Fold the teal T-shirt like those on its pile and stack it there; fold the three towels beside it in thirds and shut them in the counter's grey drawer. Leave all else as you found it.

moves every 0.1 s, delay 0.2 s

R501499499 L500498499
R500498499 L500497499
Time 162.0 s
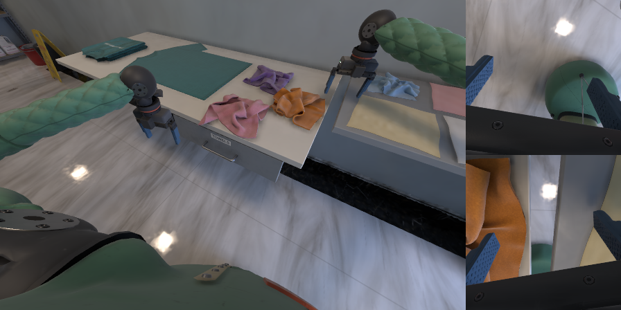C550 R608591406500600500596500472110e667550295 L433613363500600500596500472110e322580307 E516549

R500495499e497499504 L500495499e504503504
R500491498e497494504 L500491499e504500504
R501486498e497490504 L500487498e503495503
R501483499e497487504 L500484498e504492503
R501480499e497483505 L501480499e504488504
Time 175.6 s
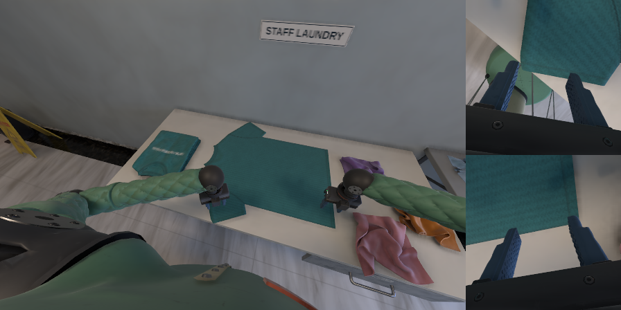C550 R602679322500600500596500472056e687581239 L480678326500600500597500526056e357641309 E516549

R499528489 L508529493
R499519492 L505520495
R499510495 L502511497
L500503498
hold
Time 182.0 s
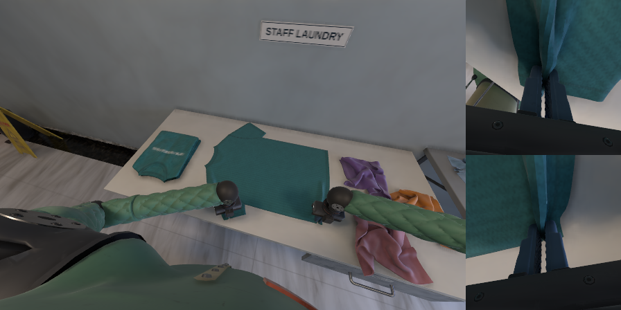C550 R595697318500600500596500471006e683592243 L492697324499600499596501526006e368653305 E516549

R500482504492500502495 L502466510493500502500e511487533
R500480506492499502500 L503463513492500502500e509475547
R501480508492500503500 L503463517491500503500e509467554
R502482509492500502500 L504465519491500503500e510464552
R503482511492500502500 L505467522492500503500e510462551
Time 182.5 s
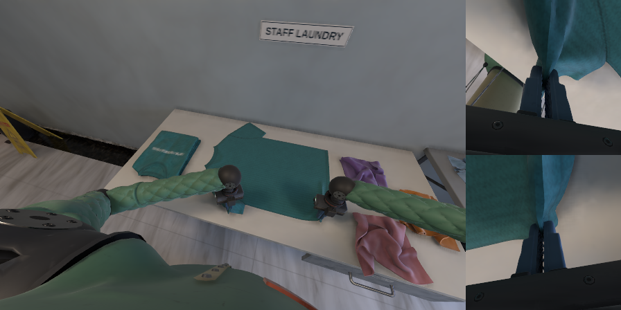C550 R595690320496599488596500472003e683589247 L493682328497599488596506526006e372648317 E516549

R502483511492500502500 L506468524492500502500e511460548
R503484512492500502500 L507470526492500502500e511459545
R503485514492500502500 L507472528491500502500e512457543
R504487515492500503500 L508476529491500502500e514458539
R504488515492500503500 L508478531492500502500e515458536
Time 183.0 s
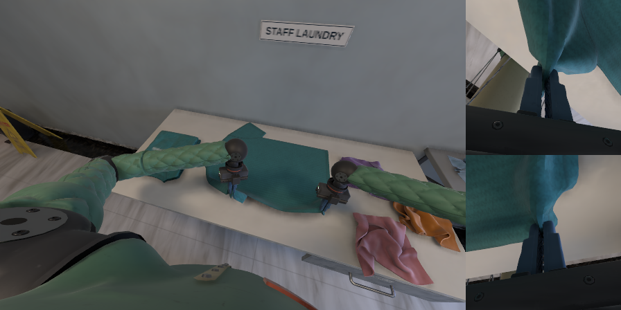C550 R597682325492596474596500472003e682586252 L496666339492596474596514524006e376628341 E516549

R504489516492500502500 L509480533492500502500e517463532
R504491516492500502500 L509484533492500502500e519469528
R504492517492500502500 L509487534492500502500e522475524
R504493518492500502500 L510489536492499503500e524480521
R504496518492500502500 L510494536492500503500e526479521
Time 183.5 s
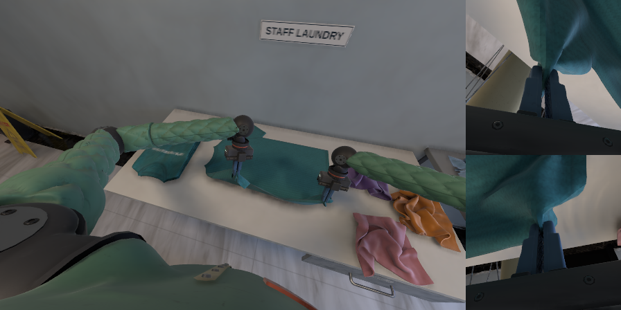C550 R599677333488591460596500471003e680586260 L501656355488591460595522521006e383608358 E516549

R504498518492499502500 L510497536492500502500e528480520
R505499517492499502500 L510500536492500502500e529478520
R505500517492500502500 L510503535492500502500e532484518
R504501515493500502500 L509505532493500502500e532489515
R503502514494500502500 L508507528494500502500e531487514
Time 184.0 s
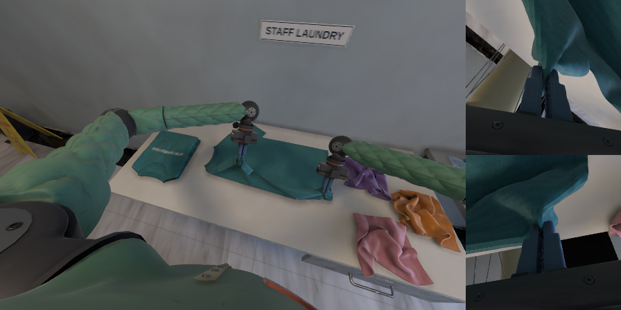C550 R602675342485584447596500472003e675587269 L507654374484583447594529518006e394597367 E516549

R502502510495500501500 L505506521496500501500e527491511
R501502506496500501500 L503505515497500501500e523499507
L501503507
R499499500
hold
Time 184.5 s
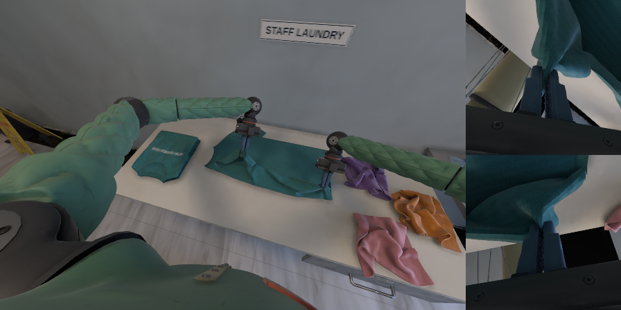C550 R604677348482577439596500472003e670589276 L510657387482577439593534514006e405591372 E516549

hold
hold
hold
hold
hold
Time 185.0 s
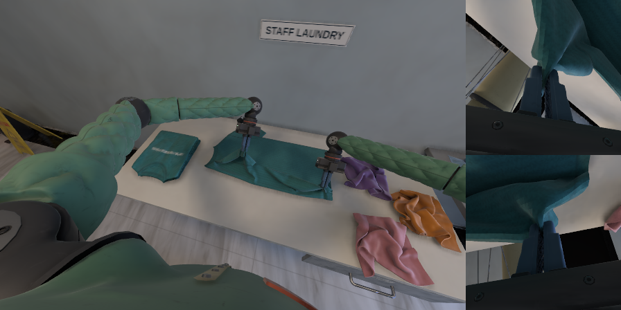C550 R604677349482577439596500472003e670590277 L511658388481577438593534514006e406591373 E516549

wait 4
R499498500 L499499500
R500499502499500500500 L499501504499500500500e514500504
R501500505497500500500 L500504509498500501500e518496506
R503502508496500501500 L502508515496500501500e525494508
R505503511495500501500 L503511520495500502500e531499507
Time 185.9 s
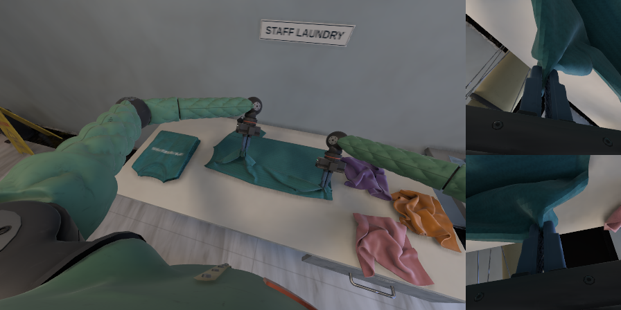C550 R604677349482576438596500472003e670590277 L511658388481576438593534514006e406591373 E516549

R506504512494500501500 L504515523494500502500e536503506
R505505512493500501500 L503519523493500502500e542501507
R505507512493500502500 L504521522493500502500e544504505
R505508511494500502500 L503521520494500502500e544510502
R505509510494500502500 L503524518494500502500e548511501
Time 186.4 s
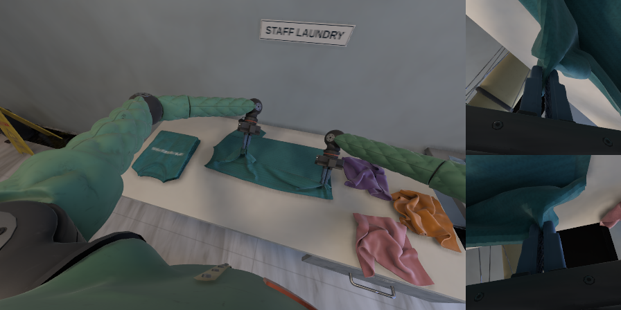C550 R607680355480569431596499471003e664592284 L513665399479569431592538510006e419589376 E516549

R505509509493500502500e476506528 L502526517494500502500e553512500
R504510508493499502500e475501531 L502527515494500502500e553518496
R505511508495499501500e476498531 L500529513495500502500e552525491
R503511506497500500500e478501526 L499528509
R504509504e482502519 L499526506
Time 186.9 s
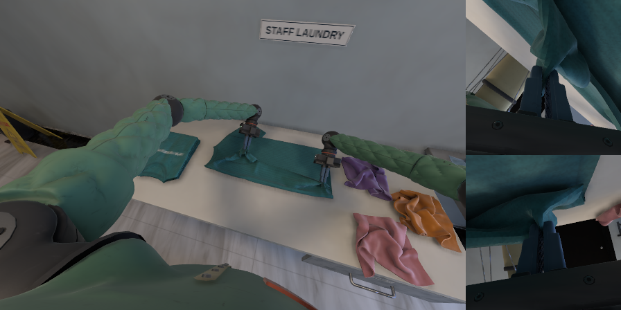C550 R610685360477559423596500472003e657594293 L515678408477559423590543506006e437592377 E516549

R502507502e485505514 L499520503
R501505500 L498515501
R500502500 L498507499
hold
hold
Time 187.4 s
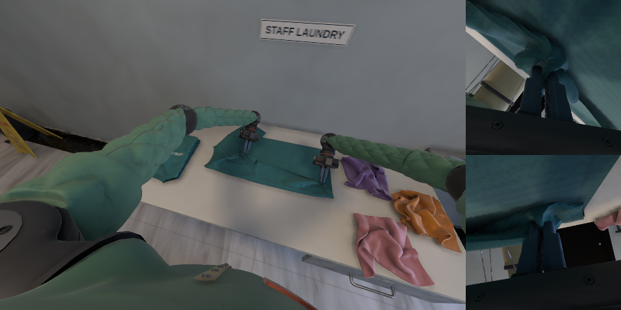C550 R612690362477557421596500471003e653593298 L515691412476557421590544505006e448600373 E516549

hold
hold
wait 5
R499497497501500500500 L498495496
R498495495 L497490493502500499500
R498492492502500499500 L495485490503500499500
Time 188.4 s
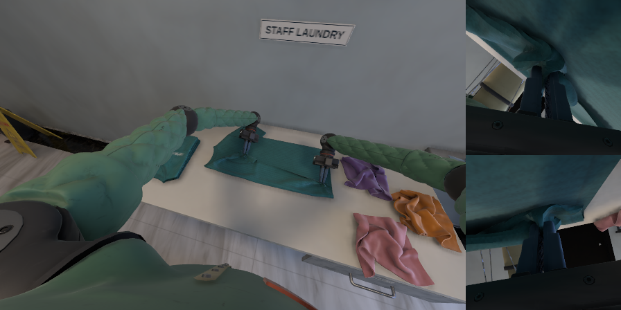C550 R612691362477557421596499471003e652593299 L515691412476557421590544505006e448600373 E516549

R497491490502500499500 L494481487504500499500
R497490488502500499500 L493478482504500498500
R496490487502500500500 L493476481505500498500e478486504
R497489486503500499500 L493476480505499498500
R497490486503500499500 L493476479505499498500
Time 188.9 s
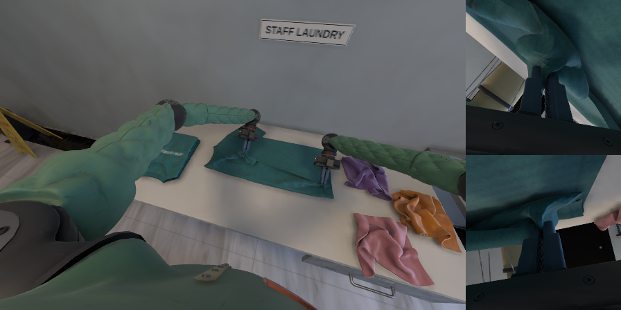C550 R611688359478560423596499472003e657591295 L513684406477562425591542507006e435595376 E516549

R497492485503500499500 L492478477505500498500
R496493484502500500500 L492479477505500498500
R496494483501500500500 L491482475503500499500
R495496483 L490483474e485493499
R495497482e502499497 L490483472
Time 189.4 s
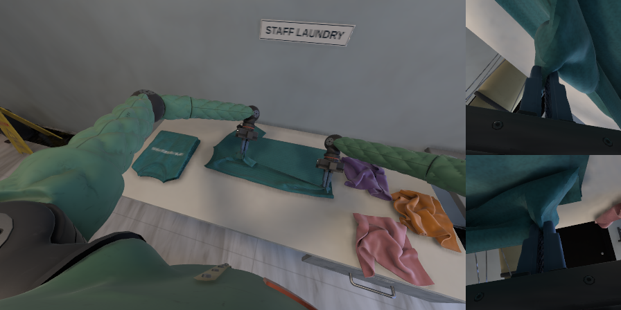C550 R610684351479564426596499472003e664588287 L510673396479570431592538511006e417586377 E516549

R495496482500500500500 L490484473
R495496483 L490487473
R495498484 L491490476
R497498487 L493493480
R498498491 L495495486
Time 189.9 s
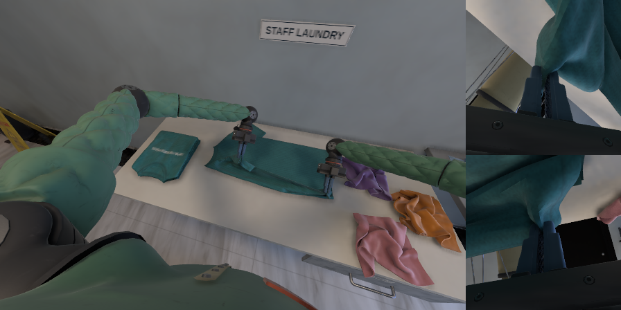C550 R608683343479564426596499472003e668586282 L505666383479570432592538511006e406582375 E516549

R498499494 L496497492
hold
hold
hold
hold
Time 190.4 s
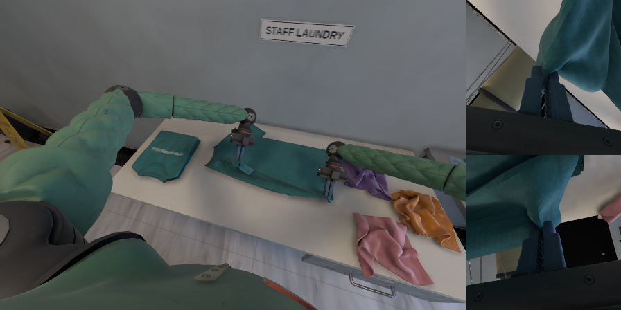C550 R607683339478564426596500472003e669586280 L503664377479570432592538511006e402581374 E516549

hold
L499498498
hold
L499499498
R499498499
L499499499
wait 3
R499498497501500500500 L497499495501500500500
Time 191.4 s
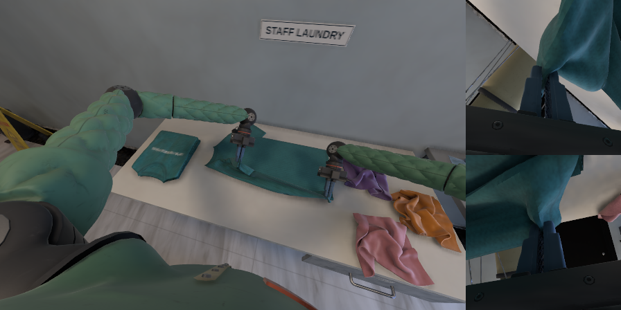C550 R607683339478564426596500472003e669586280 L503664376479570432592538511006e402581374 E516549

R498498494502500499500 L496499490502500499500
R496499491502500499500 L493499484503500499500
R494499489503500499500 L492500479503500499500e493499498
R493500487504500499500 L490502475503500499500
R493500487504500499500 L490502473504500499500
R494501487504500499500 L490503473504500499500
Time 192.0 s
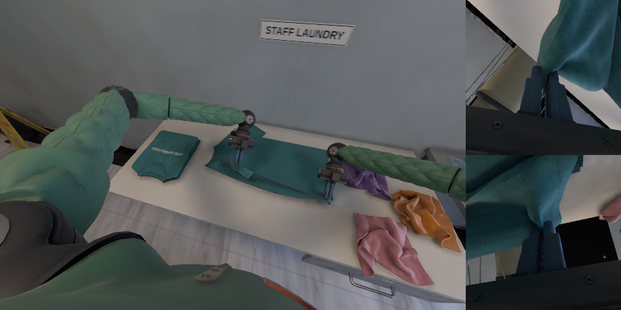C550 R606683336479566428596499472003e671585277 L501664370480573434592537512006e397581373 E516549

R493501487504500499500 L490505472504500499500
R493501487505500499500e502499497 L490506472504500498500
R494502487505500499500 L490507473505500498500
R494502488505500499500 L491509475505500499500
R493504488504500498500 L491512475504500499500e494505496
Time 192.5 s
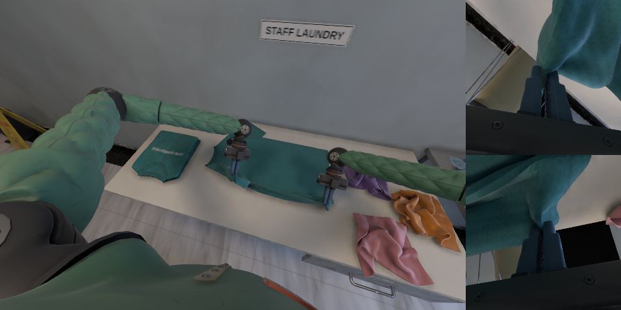C550 R603684330481572434596500472003e674584272 L497667357482578440593534515006e389581370 E516549

R494504490504500498500 L492512478504499498500e495505496
R495505491504500499500 L493512480504500499500e496505497
R497503493503500499500 L494510484503500499500e499506498
R498502495502500499500 L496507489
L497504494
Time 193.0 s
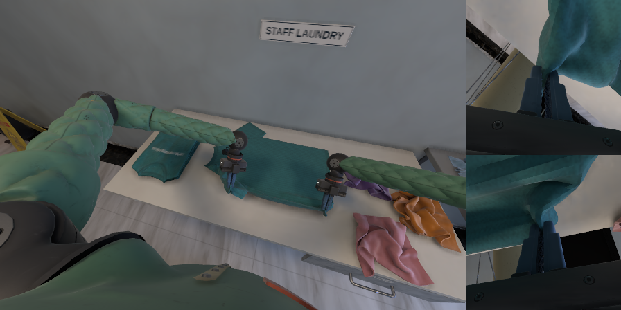C550 R601687325482578439596500472003e677584268 L493673345483583446594530518006e384583368 E516549

hold
hold
hold
hold
L499498500501500500500
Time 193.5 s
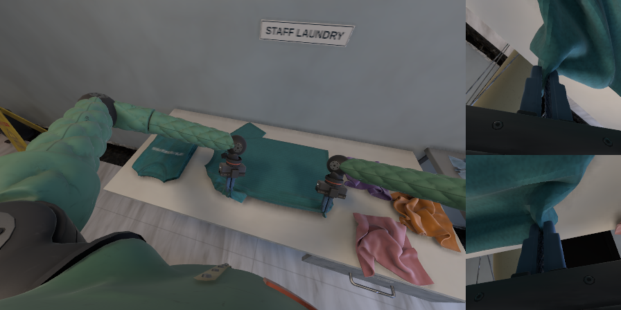C550 R600688324483579441596499472003e677584267 L492675343484583447594529518006e383584367 E516549

hold
L499499499
R499499499
hold
hold
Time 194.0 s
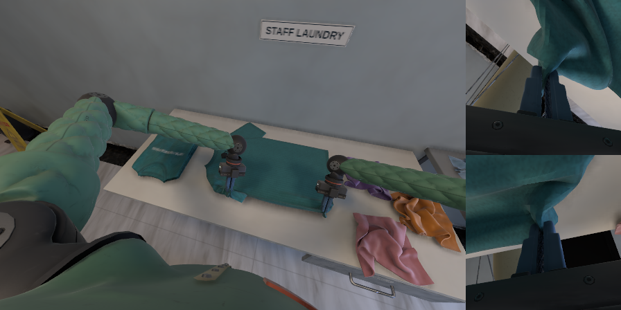C550 R600688324483579441596499472003e677584267 L492675343484584448594529518006e383584367 E516549

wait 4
R498500499502500500500 L499502497501500499500
R497501499505500499500 L500506494503500499500
R496503498507500498500 L500511490506500498500
R495504497509500497500 L500514487507500498500
R495505495511500497500 L499517484508500497500
R494505494512500497500 L499517481509500497500
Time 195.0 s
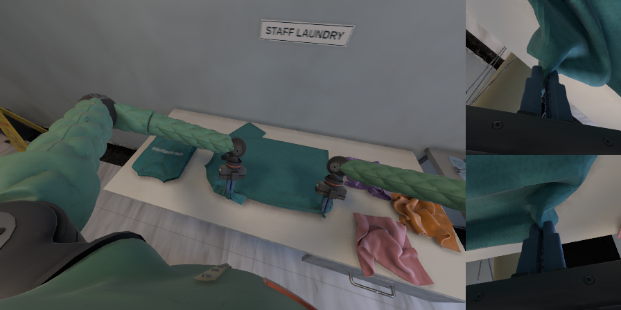C550 R599689323484582445596500472003e678584265 L493678341485586451594527519006e383585367 E516549

R494505492512500497500 L498516480510500497500
R493504490512500497500 L497514479510500497500
R494503488513500496500 L496512478510500497500e499507497
R494502487512500496500 L495510477510500497500e498506497
R494501486509500498500 L494507476508500497500e499506497
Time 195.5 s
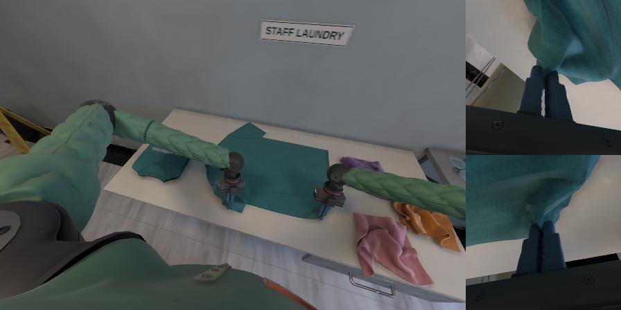C550 R597692321489592463596500472003e680584259 L492687332489593465595519523006e382589365 E516549

R494501483505500499500 L493505475e498509496
R493500481 L493504474e498509496
R493499478 L492503474e499509496
R493499476e502499494 L492502474e499508496
R491500473 L492502473e499509496
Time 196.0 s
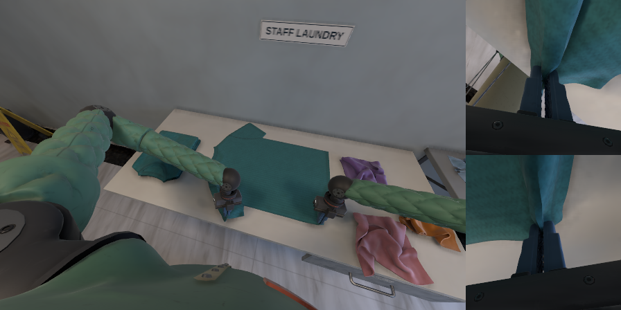C550 R594693313493597475596500472003e683583252 L490691320493597475596514525006e380593363 E516549

R491499474 L492501473e500508496
R491499473 L492501474e500508497
R493498476 L493500478
R493499478 L493500481
R494499483 L494500484
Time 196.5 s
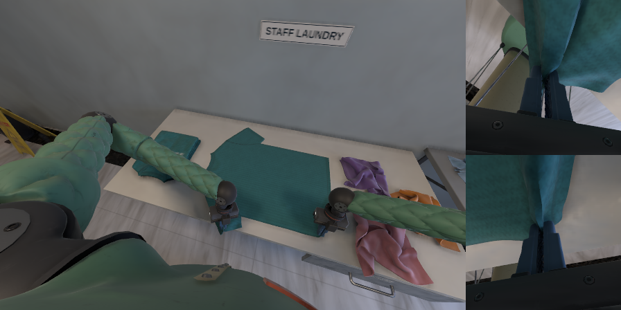C550 R590693300493597475596500472003e684583246 L486692307493597475596514525006e379598361 E516549

R495499487 L496500488
R497499493 L497500494
L498499497
hold
hold
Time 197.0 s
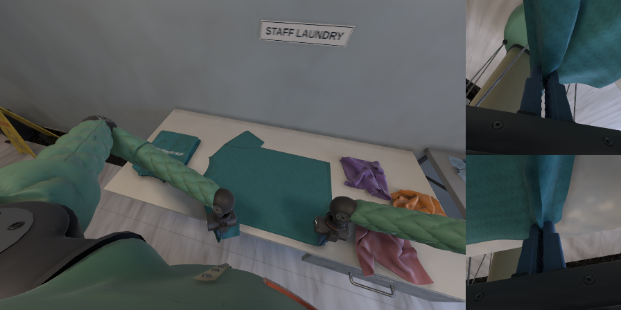C550 R588693293493597475596500472003e685584243 L484692300493597475596514525006e378600359 E516549

hold
R499496501499500500500 L500494502499500500500
R500494503497500501500 L501488506497500501500
R501492505495500502500 L502482511495500502500
R502491507493500502500 L503478516493500502500e501480508
R502490509491500502500 L504474520491500502500e501477509
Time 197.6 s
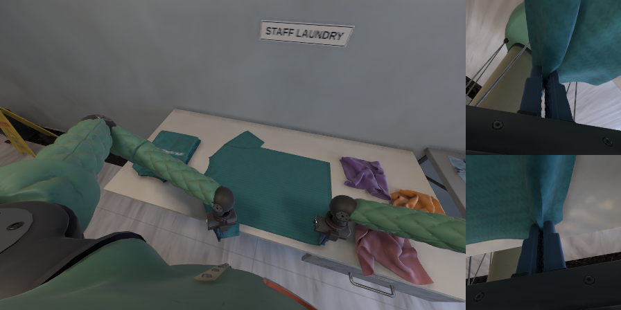C550 R588693294492596473596500471003e685584244 L484690301492596473596515525006e378599360 E516549

R502489511490500503500 L504473524490500503500
R503489512490499503500 L505475526490500503500
R503489513490499503500 L506477528490500503500
R503492512488500503500e493500524 L506480528488501503500
R503492513486500504500e491501527 L506483529486501504500
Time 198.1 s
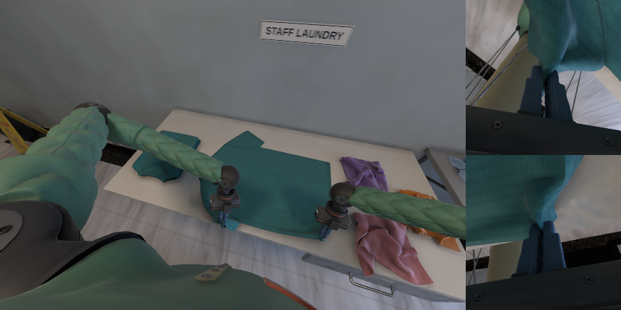C550 R590688299488590459596500472003e684582249 L487678312488591459595523522006e378589363 E516549

R504493513485500504500 L506485530485500505500
R503493514484500504500 L506486532484500505500
R503494513484500504500 L506488532484500505500
R503494513484500505500 L505489532484500505500
R503495513484500505500 L506491533484500505500
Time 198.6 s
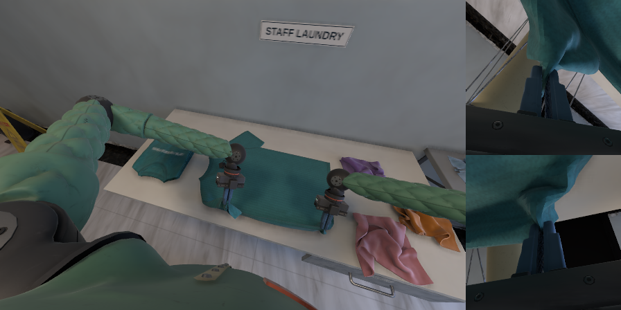C550 R592685305482577439596500472003e680584259 L490670327482577439593534514006e382585366 E516549

R503496513484500504500 L506493533484500504500e526505510
R503497513486500504500 L506497532486500504500
R503498513487500504500 L506500533488500504500
R503499513489500503500e484510525 L506504533489500504500
R503501512490499503500e484509524 L506508532490500503500
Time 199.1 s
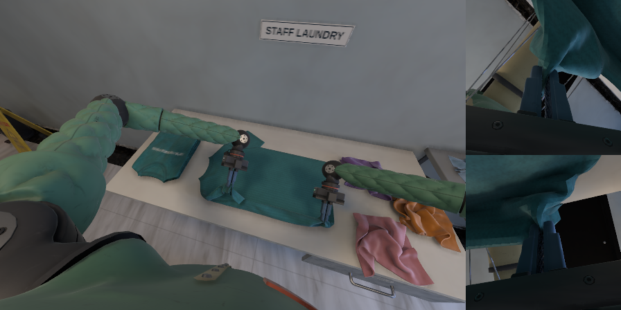C550 R594683312476555420596500472003e674588270 L494666344476555420590543503006e392587370 E516549

R503501511491499502500 L506511531491500503500
R502502511491500502500 L506514531491501503500
R502503511491500502500 L505516530492501503500
R503504511492500503500 L505518528492500502500e538518503
R503504510494500502500e483509521 L504521527494500502500e543507507
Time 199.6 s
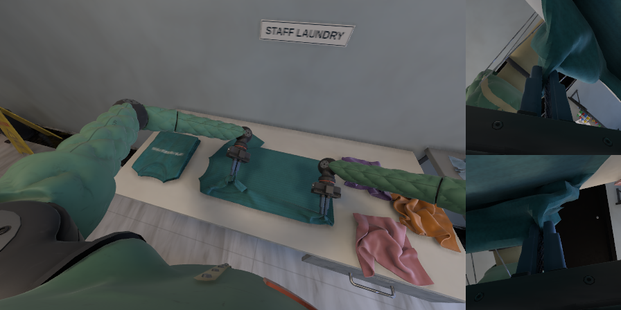C550 R596684319474538411596500472003e668593278 L498671362474538411587549495006e405593372 E516549

R502505510496500501500e484504522 L504523524496500501500e544506506
R502506509497499500500e484501522 L504523522498500501500
R501507507498500501500e485503520 L502524517
R500505505 L501519512499501500500
R500503503499500500500 L499513508
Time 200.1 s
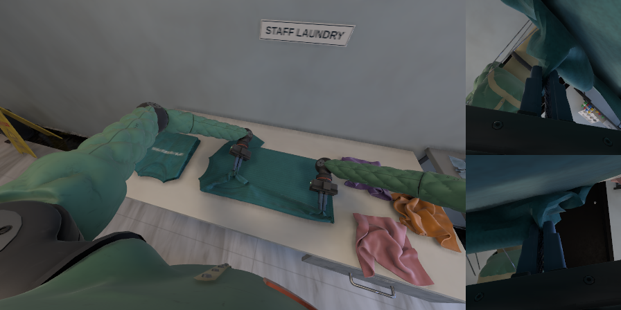C550 R598687324473528408596500472003e662595286 L500683375473527408586551490006e421598374 E516549

L499507503
hold
hold
hold
R499499500
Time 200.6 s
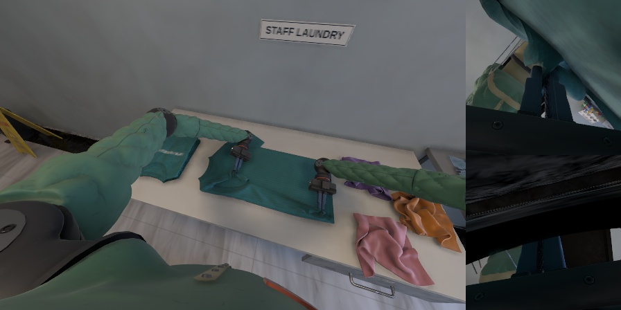C550 R598689326473526407596500472003e660595289 L501689379472526408586551489006e427602373 E516549

hold
hold
hold
R505498501500500500531 L497496504500500500529e513500501
R511498504501500500540 L495494510501500500540e514496502
R514498512503500499540 L498493517503500499500e516495503
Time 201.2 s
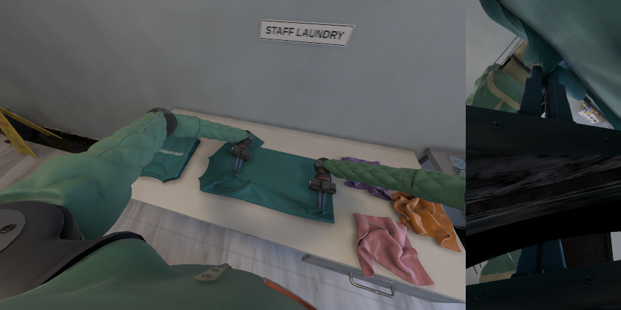C550 R598689326473526407596500472003e660595289 L501689379472526408586550489006e427602373 E516549

R514497520506500498540 L502494523506500499540e520496503
R514496530509500497520 L507493532508500498500e526496503
R515494536510500497500 L509491538510501496500e529494503
R513493534511499497500 L509491534511503493500e525493503
R511491528513499496500 L508487528512505490500e516489504
